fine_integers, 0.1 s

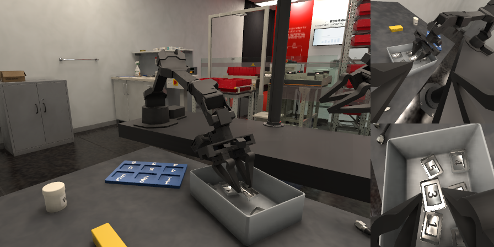R 403 107 847, 16 48 -86, 95 -30 1, 34. L 300 243 1024, 22 -81 -55, -93 -34 13, 66. Camera 854 283 1107, -78 -57 -25, -59 81 -1
40299,10744,84675,-22261,-16458,-6230,3362,29989,24337,102393,19414,-12599,9319,6600

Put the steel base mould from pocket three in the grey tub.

40412,10995,83300,-22199,-16431,-6310,2361,29983,24340,102381,19420,-12590,9310,6600
